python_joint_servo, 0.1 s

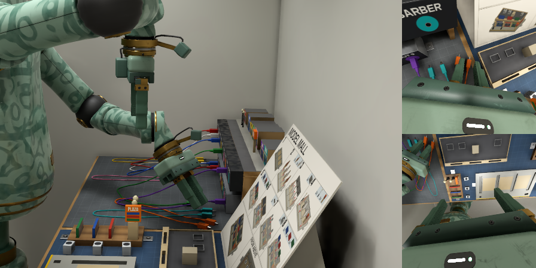R joints 114 49 -98 133 -108 104 -131, 325 -177 299, 0 0 -100, 0 -100 0, 110. L joints 42 19 -66 98 44 -71 47, 481 -24 62, 49 -42 -77, -66 -75 -1, 22. Torso joints 415. Base. Camera 222 -1349 539, 19 96 -23, 98 -18 3
right.servo_j([1.993, 0.857, -1.716, 2.317, -1.888, 1.822, -2.280])
right.gripper.move(0.110)
left.servo_j([0.729, 0.327, -1.157, 1.702, 0.765, -1.238, 0.820])
left.gripper.move(0.022)
torso.move(0.415)
base.move(0.000, 0.000, 0.000)

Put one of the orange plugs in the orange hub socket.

left.servo_j([0.720, 0.315, -1.163, 1.667, 0.742, -1.204, 0.805])
